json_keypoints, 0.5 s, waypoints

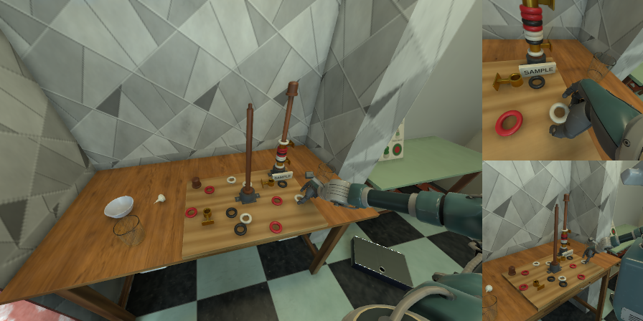R 474 -501 51, 34 29 -89, 64 -77 -1, 45, tips 15 6 124, 15 87 125, 6 44 74, -9 40 66, -21 39 60. Base. Head -25 35. Camera 131 -43 609, 74 -34 -58, -42 -91 0
{"arm": {"points": [433.0, -535.9, 157.7, 453.3, -475.9, 50.7, 494.7, -525.6, 50.3], "thumb": [15.3, 6.0, 124.5], "index": [15.5, 87.4, 125.4], "middle": [6.3, 43.8, 74.4], "ring": [-9.4, 39.7, 65.8], "little": [-21.1, 39.2, 59.7]}, "base": [0.0, 0.0, 0.000], "head": [-0.431, 0.619]}

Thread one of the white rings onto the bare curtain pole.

{"arm": {"points": [433.0, -536.3, 152.9, 453.5, -476.6, 45.9, 494.8, -526.2, 45.6], "thumb": [15.3, 7.0, 124.5], "index": [15.5, 86.5, 125.4], "middle": [6.2, 43.7, 74.4], "ring": [-9.5, 39.7, 65.8], "little": [-21.0, 39.2, 59.8]}, "base": [0.0, -0.1, 0.000]}
